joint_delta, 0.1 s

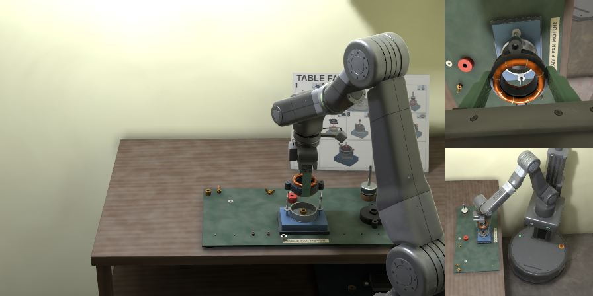R joints 38 34 87 0 60 -58, 402 -348 989, 0 0 -100, -34 94 0, 74. Torso joints 472. Camera 20 1298 1965, 31 -83 -46, -94 -35 0

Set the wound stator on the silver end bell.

R500500502497498499490
